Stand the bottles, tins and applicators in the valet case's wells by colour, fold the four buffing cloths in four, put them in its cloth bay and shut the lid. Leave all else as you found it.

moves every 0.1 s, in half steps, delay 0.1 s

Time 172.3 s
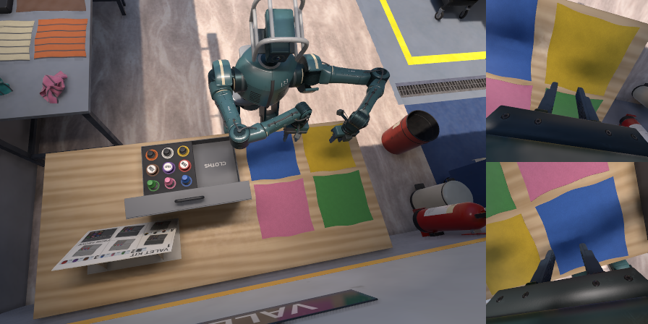C570 R588779379500598479400499494048e521730358 L644772378500600500599500516036e685728440

B503514497
B502512497
B502510497
B501508498
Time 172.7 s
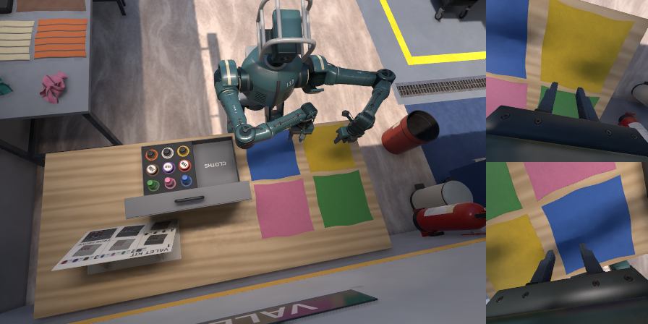C570 R593779378500598479400499495048e526730358 L649772377500600500599500515036e691728439

B501506499
B500504499
hold
hold
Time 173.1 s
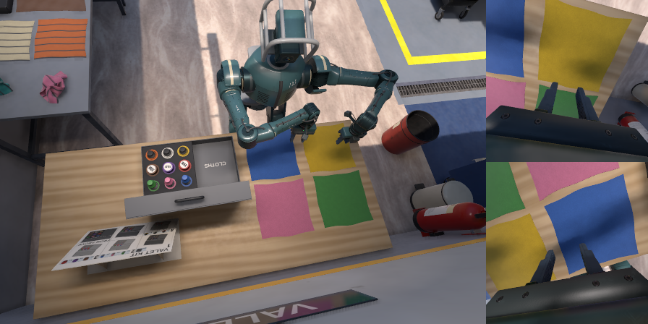C570 R595779378500598479400499495048e527730358 L651772377500600500599500514036e692728439

hold
R492504499500506500500 L492506501500508500500
R484508498502514498500 L482512500500516500500
R471514495504524498500 L468518500500524500500
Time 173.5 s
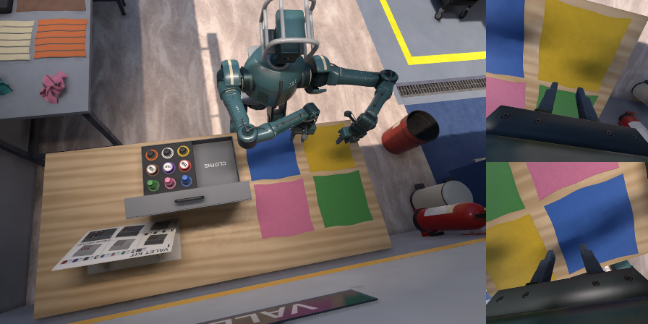C570 R594780378500598479400499498048e526731358 L650773377500600500599500511036e692728438

R465518492504530498508 L460520501500532500520
R461520493504532498500 L458524501500534500500
R461520495503532496500 L458524501500536500500
R461518493503534496500 L458524501500536500500
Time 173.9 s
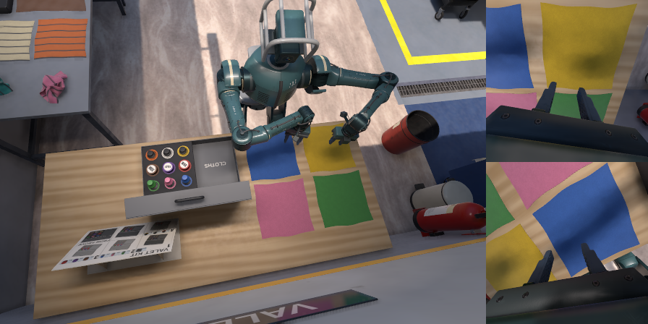C570 R587783377498598482402502520056e518734356 L642778377500600500599500488050e691727433

R461518493506534497500 L456524501500534500500
R461518493506532497500 L458524501500534498500
R461520495504532498500 L458524501500536500500
R461520495504534498500 L458524501500536500500e488492467
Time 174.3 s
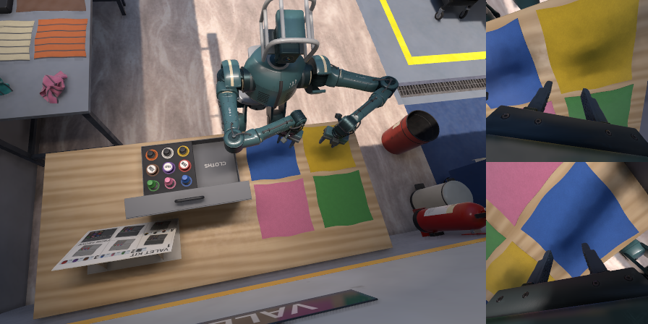C570 R579787375497599486410503543056e510738354 L633783377500600500593500463056e689727426

R463518494504532498500 L458526501498534500500e486490467
R461518493504532498500 L458524501498534500500
R461520493504532498500 L456524503500534500500
R463520494503534496500 L456524503500536500500
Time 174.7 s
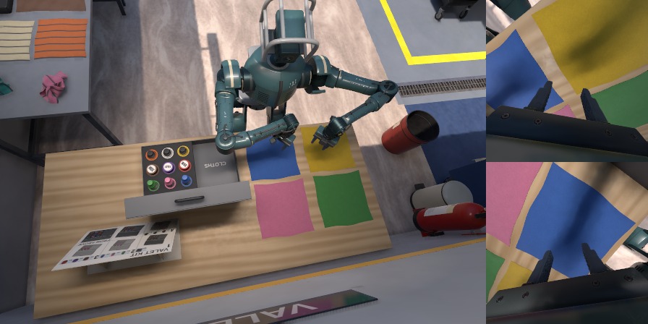C570 R570791374496599489423503563056e501741354 L624788378500600500580500441056e686726418

R463518494503532496500 L458524501500536500500
R461518493506532497500 L458524501500534500500
R461518493506532497500 L458524501500534500500
R463520494504534498500 L458524501500534500500
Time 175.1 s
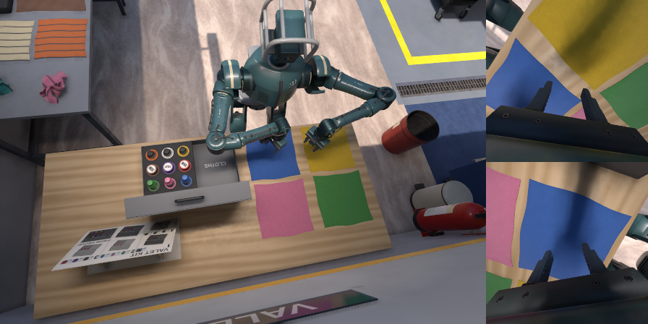C570 R562795373497600494440503580056e491745355 L615793378500600500562500422056e681726409

R463520494504534498500 L458524501500536500500
R463518494503532496500 L458524501500536500500
R463518492503532496500e449506514 L458524501500534500500
R461518493504532498500 L458524501498534500500
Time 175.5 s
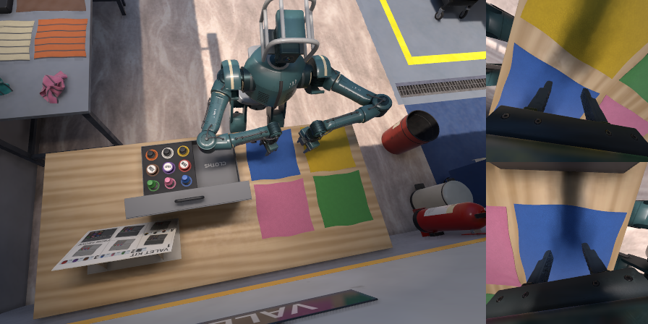C570 R555799371498600497461502592056e481748358 L606798378500600500540500408056e675728400

R463518492504532498500 L458524503498534500500e465504462
R471514495504524498500 L468518502500526500500
R482510498502516498500 L478512501500516500500
R492504499 L490506501500508500500
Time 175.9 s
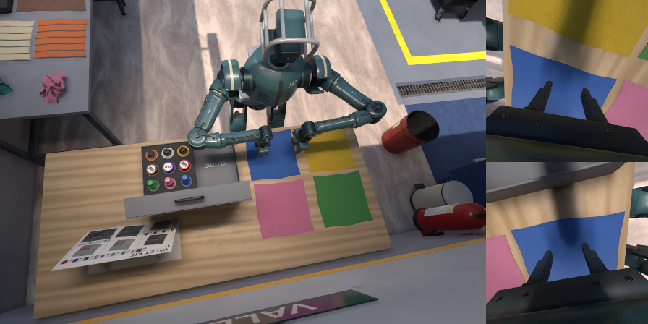C570 R548803370500600500481500598056e473749361 L599802379500600500520500402056e669729394

R498502498500502500500 L498502500
hold
R500500500
hold
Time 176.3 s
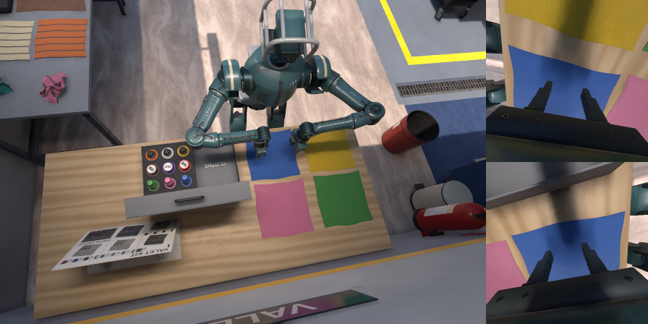C570 R547803370500600500483500599056e472749361 L598803379500600500517500401056e669729394

hold
R500520500 L500520500
R498542500 L500542500
R496554500 L500556500502502498500
R496554498 L500556500
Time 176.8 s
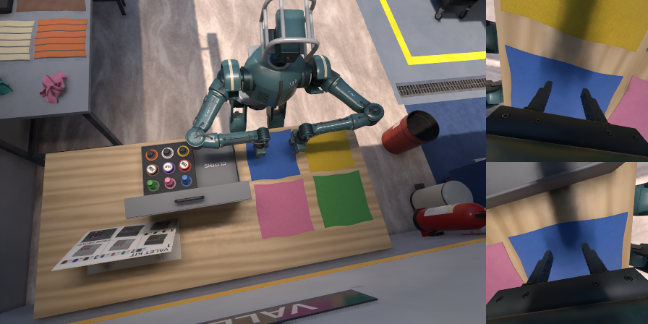C570 R547808370500600500483500598056e472753362 L598809379500600500517500401056e668733392

R498548498 L500550500
R498538498 L500540500
R498526500 L500528502
R498518500 L500518500
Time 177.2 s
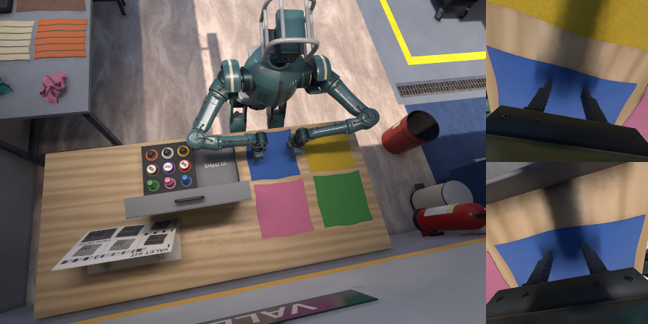C570 R546818370500600500483500599056e472757363 L598818379501600501516501401056e667739391

R500512500 L500512500
R500510500 L500510500
hold
hold
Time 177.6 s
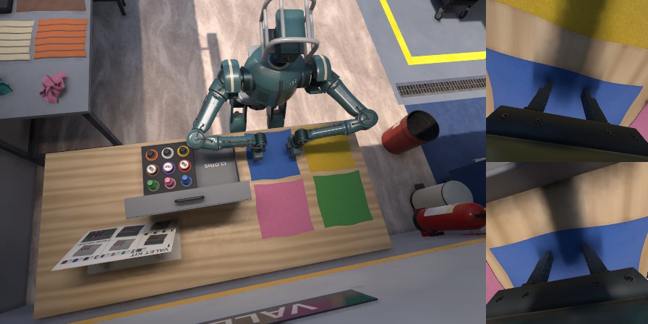C570 R546819370500600500483500599056e472758363 L598820379501600501516501401056e667739391

hold
R500506500500500500494 L500506500500500500494
Le498494498
R500504498500500500493 L502504500500500500493
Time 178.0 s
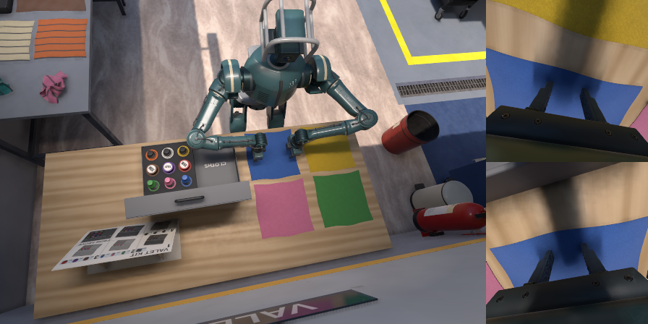C570 R546819370500600500483500599050e472758363 L598820379501600501516501401050e667739391

hold
R500504500500500500497 L500504500500500500497
hold
hold
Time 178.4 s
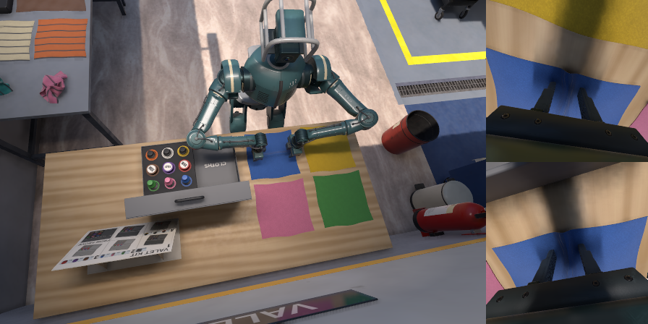C570 R546819370500600500483500599043e472758363 L598820379501600501516501401043e666738390

R500504500500500500494 L500504500500500500494
hold
hold
hold
R500504500500498500494 L500504500500500500494
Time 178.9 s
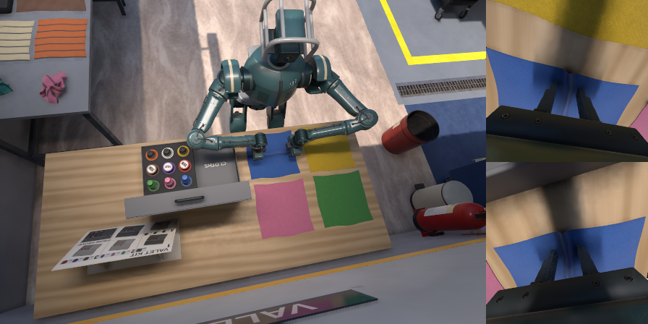C570 R546819370500600500483500599038e472758363 L598820379501600501516501401038e666738390

hold
R500504500500500500500
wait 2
R498504500500500500494 L502504500500500500494
hold
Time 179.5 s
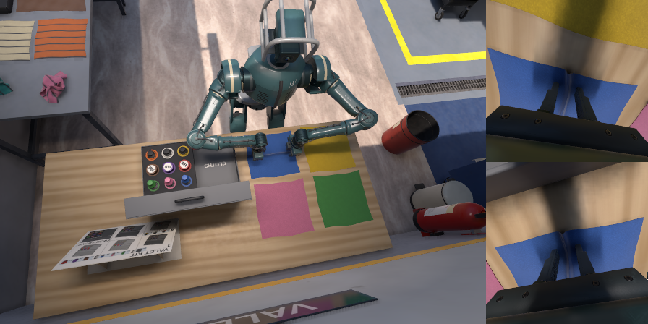C570 R546819370500600500482500598028e472758363 L598820379501600501516501401028e666738390

hold
hold
R500506500500500500494 L500504500500500500494
hold
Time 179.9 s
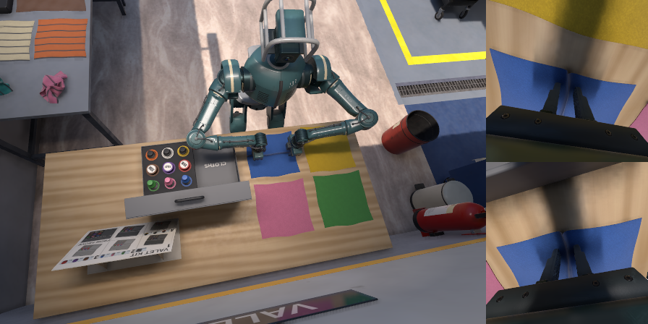C570 R546819370500600500482500598020e472758363 L598820379501600501516501401020e666738390

hold
hold
R500504500500500500493 L500504500500500500494
hold
hold
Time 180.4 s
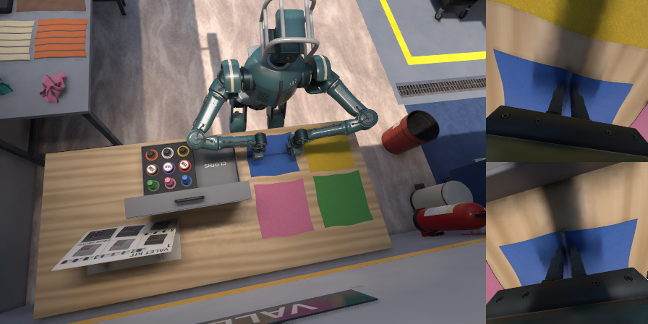C570 R546819370500600500483500598014e472758363 L598820379501600501516501401015e666738390

hold
R500506500500500500495 L500504500500500500495
hold
R500504500500500500497 L502504500500500500497
hold
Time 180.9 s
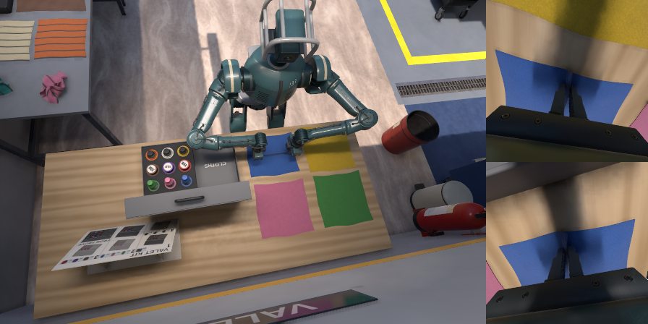C570 R546819370500600500483500598004e472758363 L598820379501600501516501401006e666738390

R500506500500500500497 L500504500502500500497
hold
hold
R498506500502500500504
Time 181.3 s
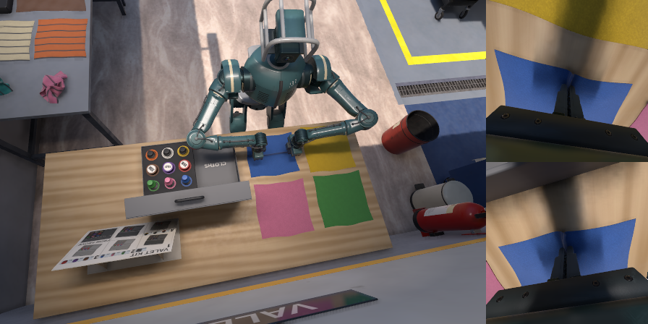C570 R546819370500600500483500598002e472758363 L598820379502600501516501401002e666738390

hold
L500504500500500500504
R500506500500500502500
hold
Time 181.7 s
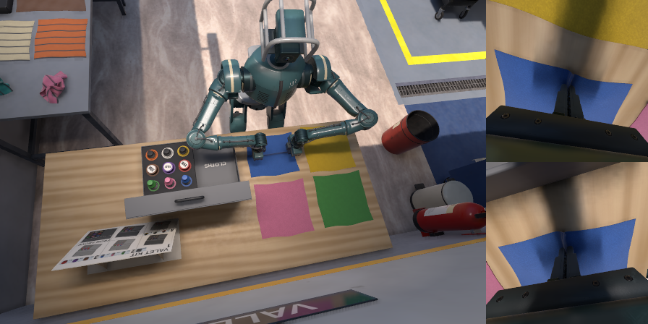C570 R546819370500600501483500598002e472758363 L598820379502600501516501401003e666738390

hold
hold
R498496500 L500494500
R498484500 L500484500
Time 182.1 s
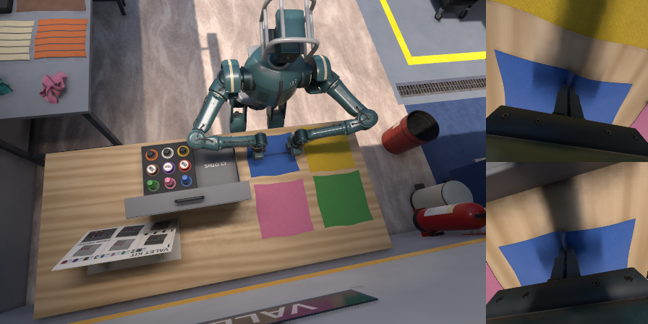C570 R546819370499600501483499598002e472758363 L598819379502600501516501401003e666738390

R500468500 L500468500
R500456502 L500456502
R500452504 L498452504
R499452506 L499452508
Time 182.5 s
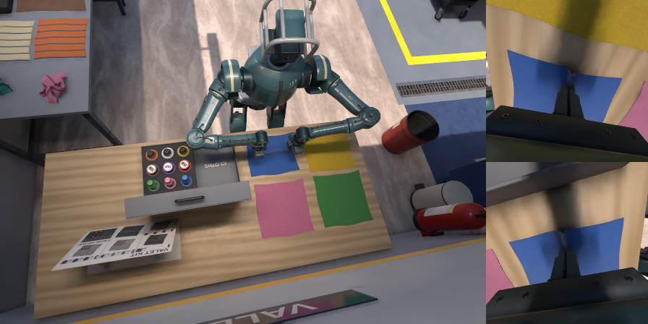C570 R546811370500600501482499598002e472754362 L598811379502600501516501401003e667734392

R499454508 L499454510
R497454512 L497454512
R498454514e497472494 L497454512
R498454514e500470496 L498456514e505472509
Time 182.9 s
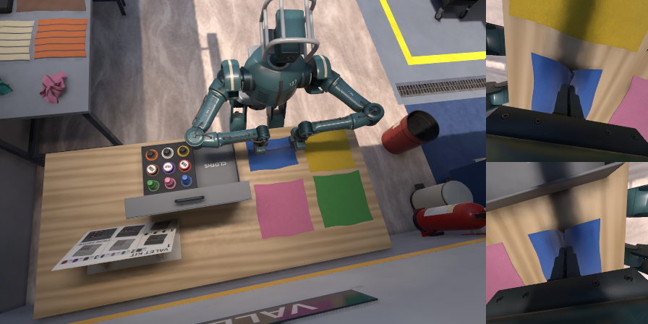C570 R546801373500600500483500598002e472749361 L597801382502600501516501401003e669729393

R498456514 L498456514e505468509
R498456514 L496454515
R498456514 L496456517
R498456514 L498458514
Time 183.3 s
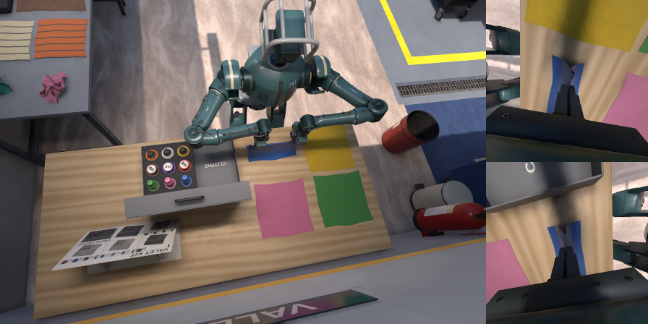C570 R545791376499600500482500598002e472744361 L597792385502600501516501401003e669723395

R499466510 L497466510500500502500
R499478506 L499478506
R500490504 L500490504
hold
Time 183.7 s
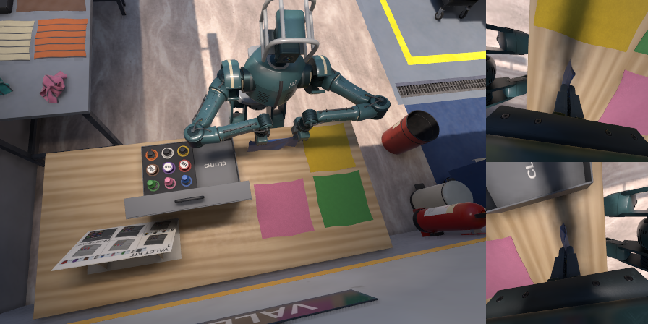C570 R545786377499600500482500598002e473741360 L597787386501600501516501401003e670721397

hold
hold
hold
hold
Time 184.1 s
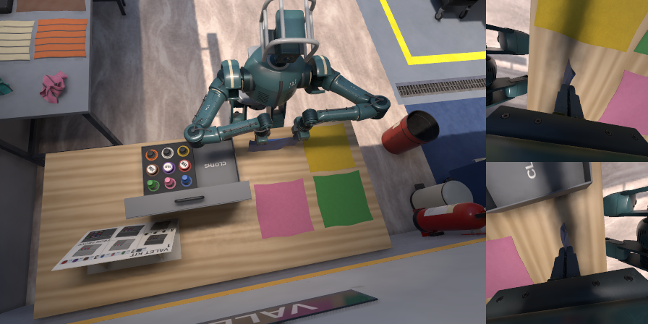C570 R545786377499600500482499598002e473741360 L597787386501600501516501401003e670721397

hold
hold
hold
hold
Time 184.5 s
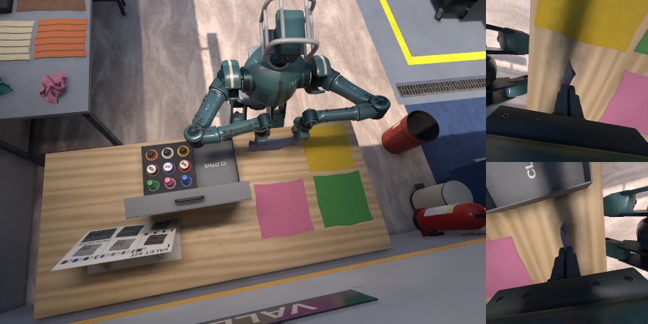C570 R545786377499600500482499598002e473741360 L597787386501600501516501401003e670721397

hold
R501506492502500500500 L501504492
R502512484 L502512484502500500500
R503520475504500500500 L503520475506500501500
R504524469506500501500 L506524469508500501500
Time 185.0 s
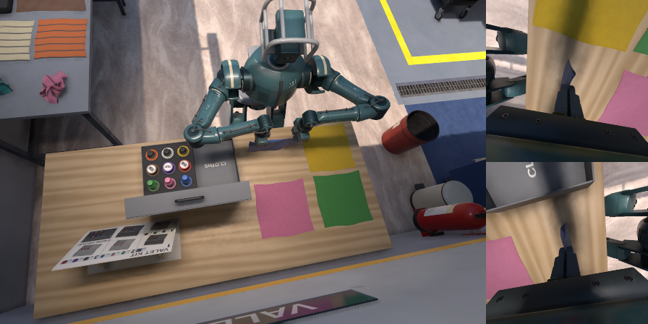C570 R545788375499600502482498598002e472742361 L597788384501600502516502401003e669722396

R504526467510500501500 L508526467508500501500
R506526467510500503500 L506526467510500501500
R504526467512500503500 L506526467512500503500
R504526467512500503500 L506526467512500503500
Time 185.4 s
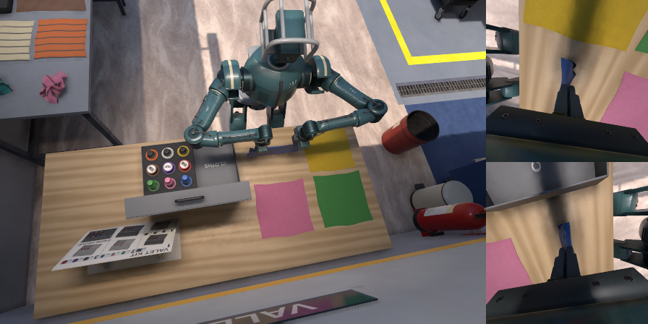C570 R546793368498600509483491598002e473746361 L598794377500599510516510402003e669727394

R506528469514500502500 L506528467512500503500e493516489
R506528469514500502500 L506528469512500503500e488514487
R504528469512500503500 L506526469512500503500
R504528469512500503500 L506528469514500502500
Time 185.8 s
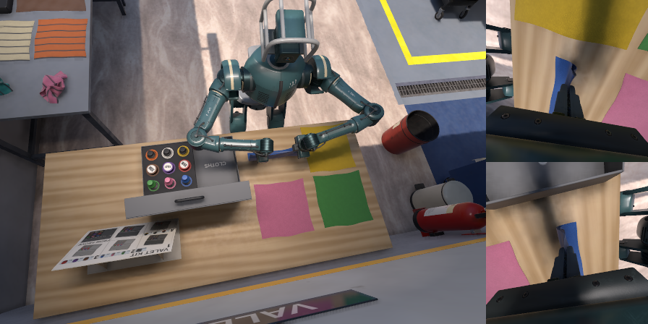C570 R548799362496598520483480596002e475749360 L599799371498598520516520403003e667731391

R504528469512500503500 L506528469514500502500
R504528469512500503500 L507530471512500503500
R505528471512500503500 L507530471512500501500
R505530471512500503500 L507530471512500501500
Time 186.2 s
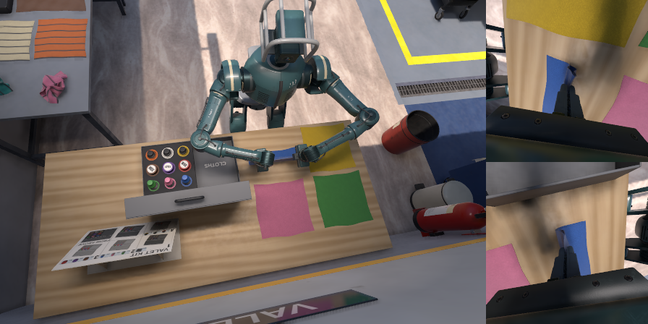C570 R549805355495596529483471594002e480753359 L600805364496595530515530406003e663736388

R505532471510500501500 L507530471510500501500
R505532471510500501500 L507532473510500503500
R503532473510500503500 L507532473510500503500
R503530473510500503500 L505530473510500501500
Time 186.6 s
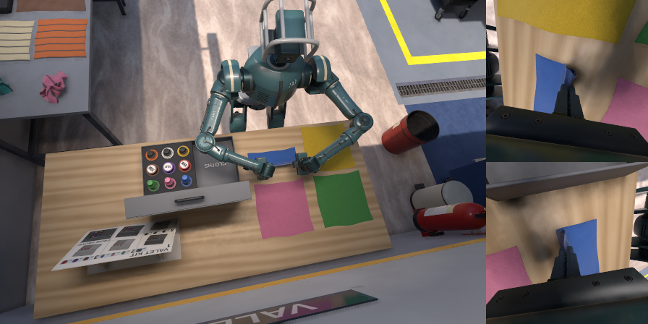C570 R550812349494593537483462591002e485756358 L601812358494592538515538409003e659742385

R502524480508500501500 L504524479508500499500
R500516486504500502500 L502516486504500500500
R499508494 L503506494502500500500
R500502498
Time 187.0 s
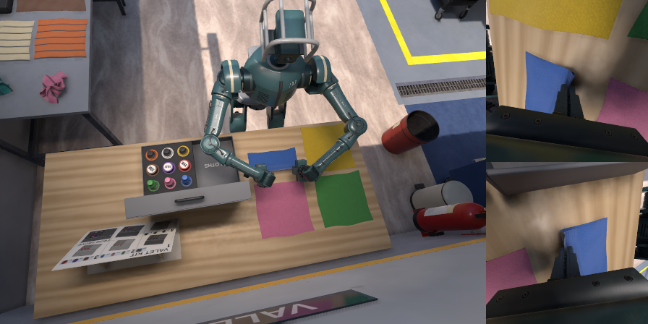C570 R550816345493590542484457589002e489758358 L602816354494590542515543411003e655745383

R500500500500500500500
hold
R500500500500500500522 L502500500500500500522
Re500492498
hold
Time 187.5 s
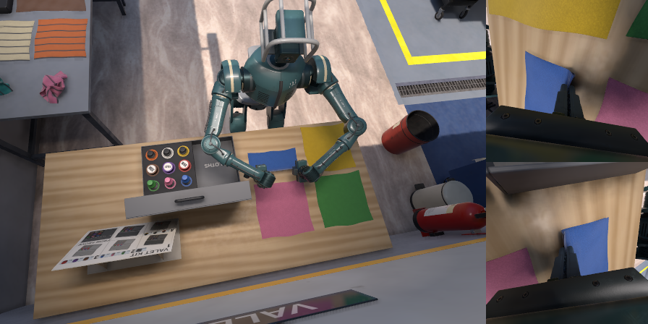C570 R550816345493591542484457589008e489758358 L602816354494590543515543411008e655745383

hold
L498500500
hold
R500500500
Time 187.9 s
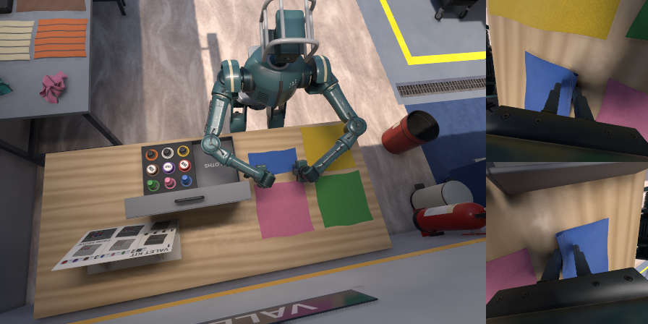C570 R550816345493591542484458589024e489757358 L602816354494590543515543411025e655745383

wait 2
R501486494498500500500 L500494498
R503472490496500500500 L501486494498500500500
R507452489490500499500 L503478490496500498500e500480498
R511442491486500498500 L503472490494500499500
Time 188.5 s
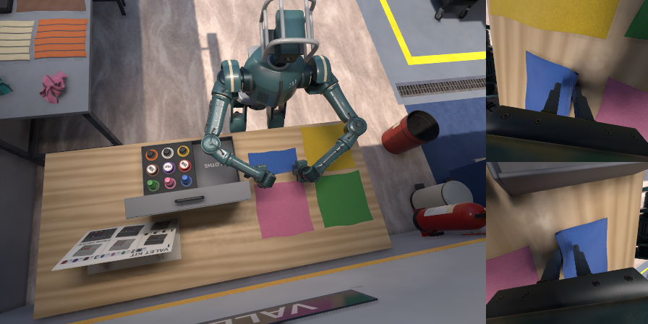C570 R551812344493591540484459590024e488755357 L602815354494591542515542411025e655743383

R518438500481504496500e490464497 L503468490494500499500
R524444511477510497500e488464499 L505468491492500499500
R526460517480520500500e494474499 L507470493490500499500
R524480519486530502532e500486498 L507472495490500497532
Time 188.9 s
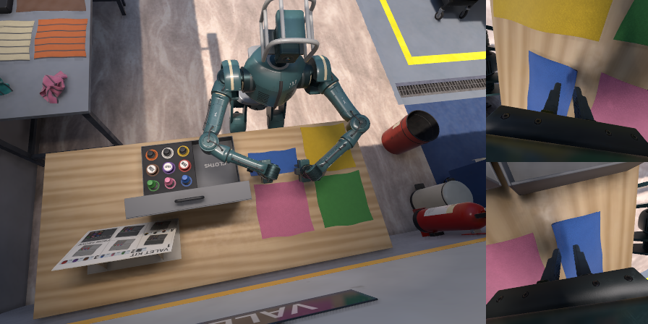C570 R555800345496596526488474596024e486748356 L603808351495593537515537408025e657737384

R522490517490534503500 L509470495488500497500
R518494516492536503500 L512468497486500498500
R518496516494536503500 L514470498486500500500
R518498514494536503500 L516472498486498502500
